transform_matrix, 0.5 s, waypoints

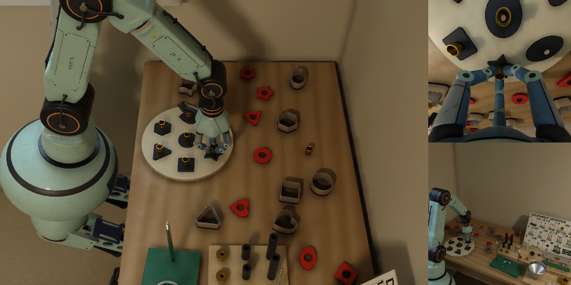R 330 -24 844, 1 -5 -100, 85 52 -2, 13, tips 0 -14 146, 13 7 146, -12 7 146. Base. Camera 340 -857 1987, 0 60 -80, 100 0 0
matrix: -0.522 0.853 0.008 0.330 0.852 0.522 -0.051 -0.024 -0.047 -0.020 -0.999 0.844; gripper: 0.013; thumb: 0.000 -0.014 0.146; index: 0.013 0.007 0.146; middle: -0.012 0.007 0.146
base: 0.000 0.000 0.000

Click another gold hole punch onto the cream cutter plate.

matrix: -0.522 0.853 0.008 0.330 0.851 0.522 -0.051 -0.024 -0.047 -0.020 -0.999 0.841; gripper: 0.000; thumb: 0.000 -0.007 0.142; index: 0.003 0.002 0.141; middle: -0.002 0.001 0.140
base: -0.001 0.000 0.000
